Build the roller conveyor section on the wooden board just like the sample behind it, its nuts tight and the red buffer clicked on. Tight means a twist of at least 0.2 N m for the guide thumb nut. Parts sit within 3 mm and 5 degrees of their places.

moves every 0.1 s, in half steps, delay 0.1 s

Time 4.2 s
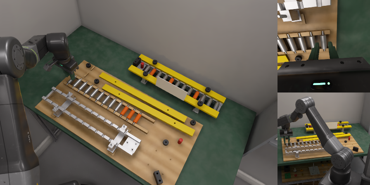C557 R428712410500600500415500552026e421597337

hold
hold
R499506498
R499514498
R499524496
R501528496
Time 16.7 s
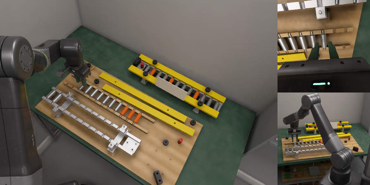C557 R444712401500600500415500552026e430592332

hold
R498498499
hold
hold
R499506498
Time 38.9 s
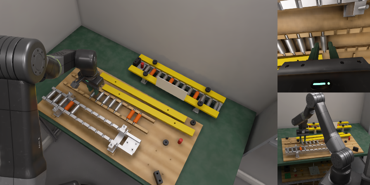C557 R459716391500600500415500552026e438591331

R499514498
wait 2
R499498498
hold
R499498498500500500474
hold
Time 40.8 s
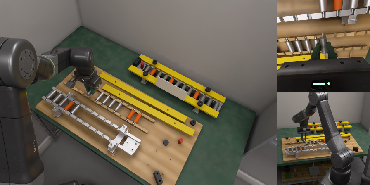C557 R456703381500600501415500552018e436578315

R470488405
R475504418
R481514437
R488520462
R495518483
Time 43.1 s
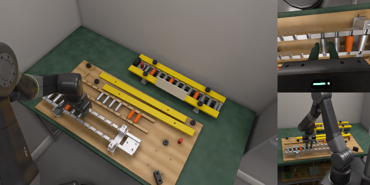C557 R450711359500600500415500552026e433575311

R500486500
R504474505
R515466523
R529466544
R540484562
R545504573
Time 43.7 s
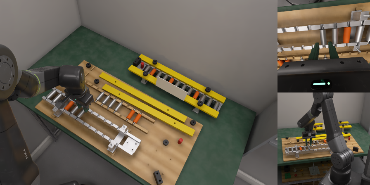C557 R454704366500600500415500552026e436575311

R545516573
R541520566
R533522553
R526522541
R515518525
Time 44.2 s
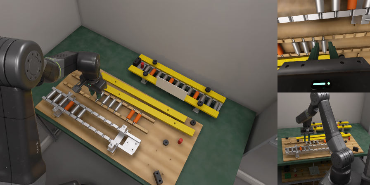C557 R465709384500600500415500552026e441585325

R507514511
R502506501
hold
R499498498
hold
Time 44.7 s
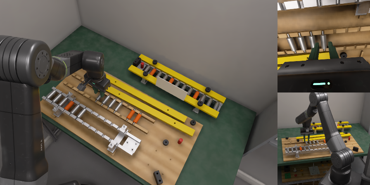C557 R467712386500600500415500552026e442587327

hold
R499506498
R499514498
R499524498
R499528496
R499522496
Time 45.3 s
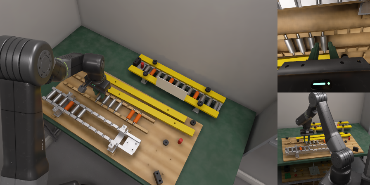C557 R467717386500600500415500552026e443590329

R498512499
hold
R499500498
hold
hold
R499498498499500498474
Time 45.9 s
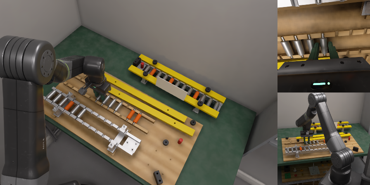C557 R467719386500600500415500552026e443590330

hold
hold
hold
hold
hold
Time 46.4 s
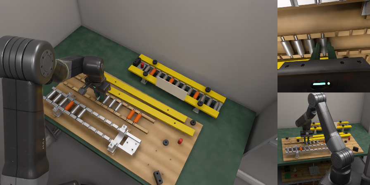C557 R467719387501600500415501552018e442591330

R499496496
R499484496
R498464494
R493440481
R488424462
R481432437
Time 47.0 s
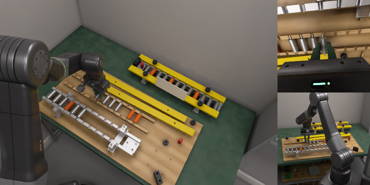C557 R466708382501600500415501552018e441583322

R475452416
R470472407
R470488407
R475504418
R482514434
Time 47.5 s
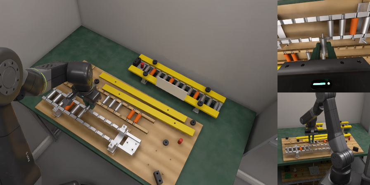C557 R459701359501600500415501552018e437571304

R488520462
R493520483
R498512494
hold
R499498498
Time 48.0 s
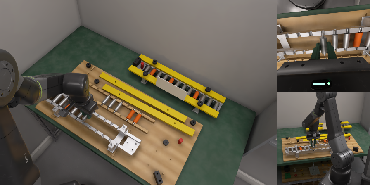C557 R457705354501600500415501552018e436571304

hold
R499500498
R500512500
R500524500
R498526501
R499522498
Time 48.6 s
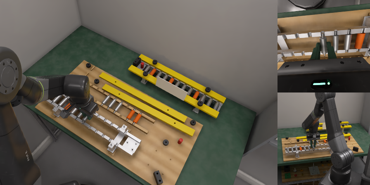C557 R457709354501600500415501552018e437573307

R499512498
R499504498502500501500
hold
hold
R499498498500500500510
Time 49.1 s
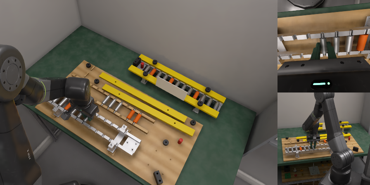C557 R458711354500600500415500552018e437574309

R499498498500500500508
hold
hold
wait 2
R499496498
R499484498
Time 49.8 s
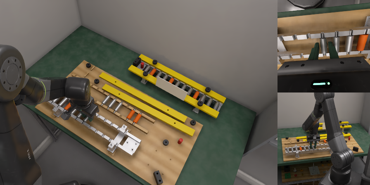C557 R458711354500600500415500552026e437574309

R506468498
R528452503
R552446509
R576470512
R593500514
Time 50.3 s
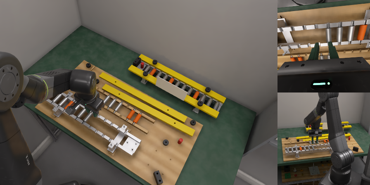C557 R468701356500600501415499552026e441571303

R600518518
R600524516
R597526515
R591524515
R578522512
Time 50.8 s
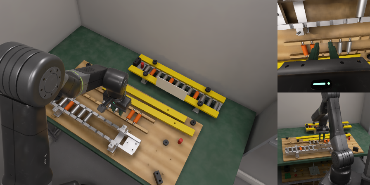C557 R495707361499600500415499552026e457579313

R560522508
R539520506
R521516502
R508506500
hold
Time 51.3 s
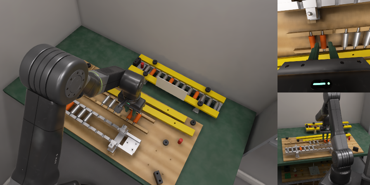C557 R505712363500600500415500552026e463584317

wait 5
R498498499
hold
hold
hold
R499508498
R499516498
R499524498
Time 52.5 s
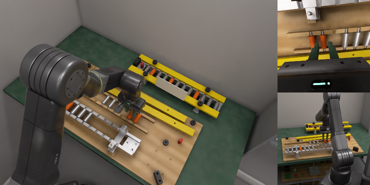C557 R505713363500600500415500552026e464585318

R499526498
R499522498
R498514499
hold
hold
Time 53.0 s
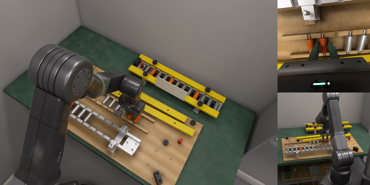C557 R505719363500600500415500552026e465588320

R499498498
hold
R499498498500500500474
hold
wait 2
R499496498
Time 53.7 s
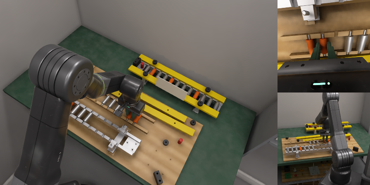C557 R505719363500600500415500552018e465588320

R498484499
R495466497
R484442494
R468428488
R442434478
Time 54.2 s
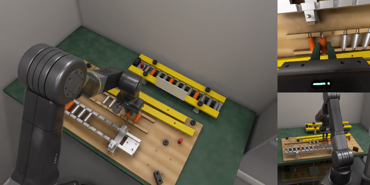C557 R501708362500600501415500552018e460581314

R422452472
R409470469
R406484468
R406492468
R411498468
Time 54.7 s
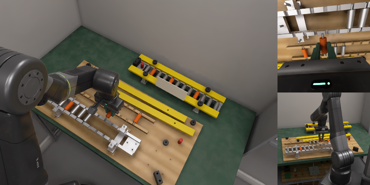C557 R478701354500600500415500552018e446571303

R424506473
R442516478
R465520487
R486520494
R495512497
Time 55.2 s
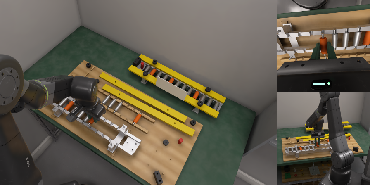C557 R465705349500600500415500552018e440570302

hold
R499498498
hold
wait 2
R499512498
R500524500
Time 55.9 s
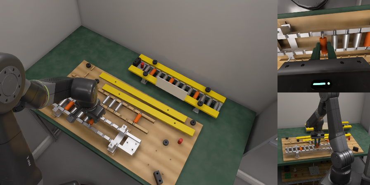C557 R465706349500600500415500552018e440571303

R500528500
R499522498
R499512498
hold
hold
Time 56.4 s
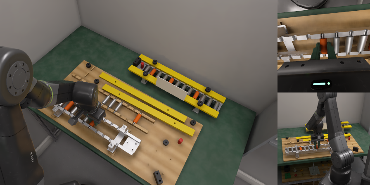C557 R465711349500600500415500552018e441573308

R499498498500500500510
R499498498500500500508
hold
hold
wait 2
R498496499
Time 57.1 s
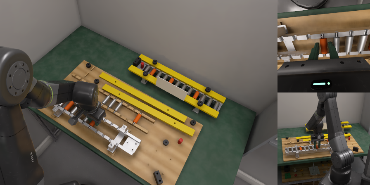C557 R465711349500600500415500552026e441573307

R498486501
R502474506
R510466528
R517466553
R520484573
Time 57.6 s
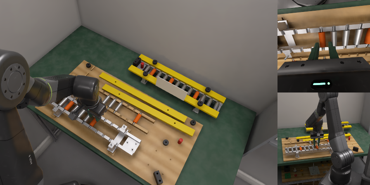C557 R467704356500600500415500552026e441572306

R523504585
R525518584
R524520579
R517522564
R513522548
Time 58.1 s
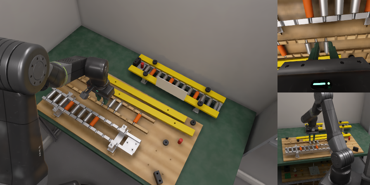C557 R473708376500600500415500552026e444580318

R508518529
R504514514
hold
hold
R499498498
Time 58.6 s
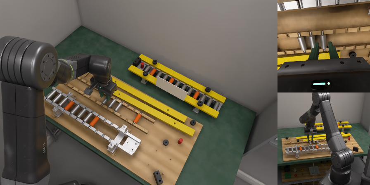C557 R474712382500600500415500552026e446586325

hold
R499500498
R499506498
R499514496
R499524498
R499528498
R499522498
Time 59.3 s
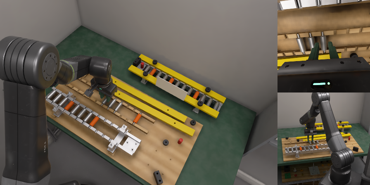C557 R474716382500600500415500552026e447588328

R499512496
R499504496
hold
hold
R499498498499500498474
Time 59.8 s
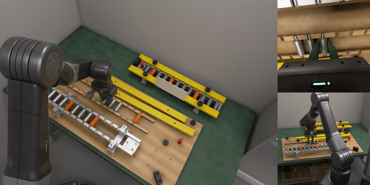C557 R474719382500600500415500552026e447589328

hold
R498498499
hold
hold
hold
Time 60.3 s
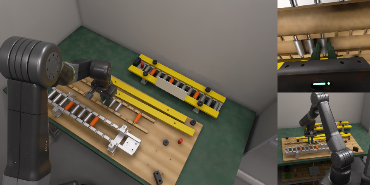C557 R474719382501600500415501552018e447589329

R499496498
R499482496
R498464492
R498440478
R497428457
R495442429
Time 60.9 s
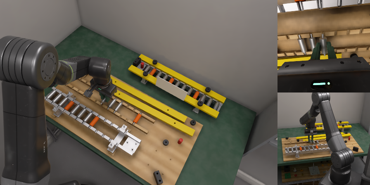C557 R474712380501600500415501552018e446585323

R495466406
R495484398
R493496398
R492502411
R495504429
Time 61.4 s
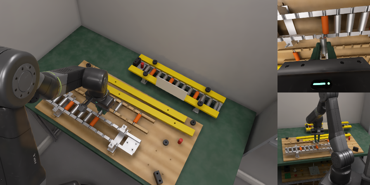C557 R473704354501600500415500552018e444571303

R498506453
R498508471
R498506486
hold
hold
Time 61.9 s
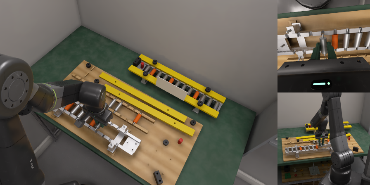C557 R473705344501600500415501552018e444570301

hold
hold
R498512501
R498524501
R500526500
R499522498
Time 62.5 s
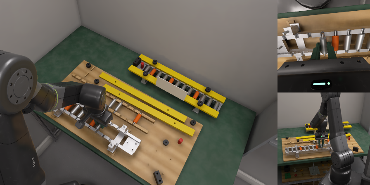C557 R473710345501600500415501552018e445572304

R499512498
hold
hold
R499498498501500502510
R498498499501500502508
hold
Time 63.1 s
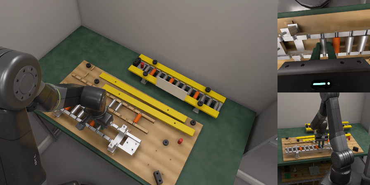C557 R473711345500600500415500552018e446573306

hold
R499498498
R500486500
R502472506
R507462525
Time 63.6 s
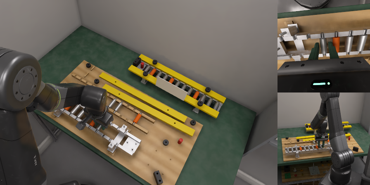C557 R473709345500600500415500552026e445572304

R513462548
R521484569
R524512581
R525528582
R521528577
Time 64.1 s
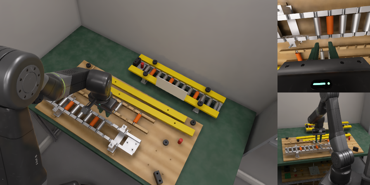C557 R477705359500600500415500552026e447575309

R517524564
R514518550
R511512532
R505508519
R502504508
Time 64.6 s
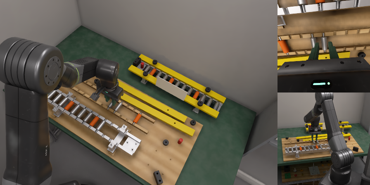C557 R482712376500600500415500552026e450585323

hold
hold
hold
R499506498
R499514498
R499524498
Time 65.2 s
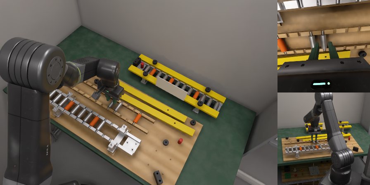C557 R482713377500600500415500552026e451586323

R499528496
R499522496
R498512499
hold
hold
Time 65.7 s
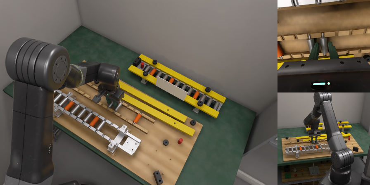C557 R482719377500600500415500552026e452589327

R499498496
hold
R499498498
hold
R499498498499500498474
hold
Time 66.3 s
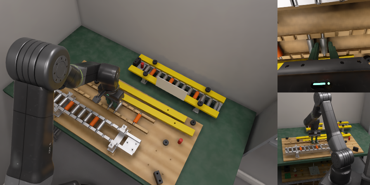C557 R482719377500600500415500552026e452589327

hold
hold
hold
hold
R499488496
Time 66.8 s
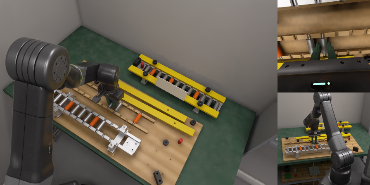C557 R482719377500600500415501552018e451589327

R499474496
R498452486
R497432468
R494432441
R494454417
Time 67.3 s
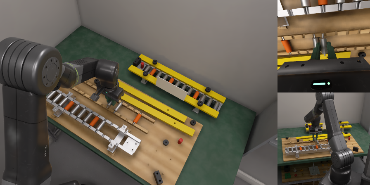C557 R482706370501600500415500552018e449580316

R494476402
R494492396
R495500404
R494502419500500500500
R494504441
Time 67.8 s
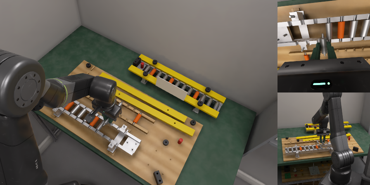C557 R481704347500600500415500552018e448572303

R496508462
R497508480
hold
hold
hold
hold
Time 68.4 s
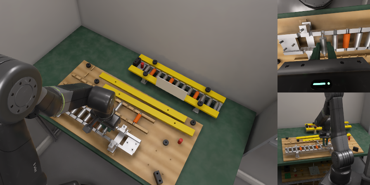C557 R480705340500600500415500552018e448570299

R500512500
R500526500
R499528498
R498522499
R498510499
hold
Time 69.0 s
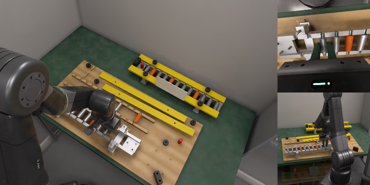C557 R480711340500600500415500552018e450573304

hold
R499500498500500500510
R499500498500500500508
hold
hold
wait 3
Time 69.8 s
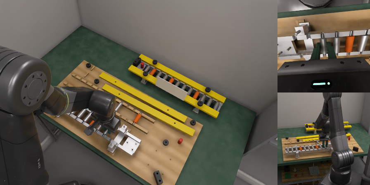C557 R481711340500600500415500552018e450573304

hold
hold
hold
R498496499
R500486500
R505472503
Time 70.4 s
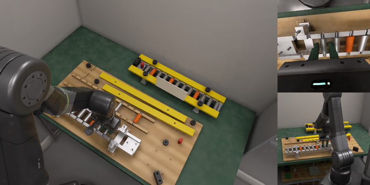C557 R480711340500600500415500552026e450573304

R519454509
R536444519
R558458532
R576476542
R583492546
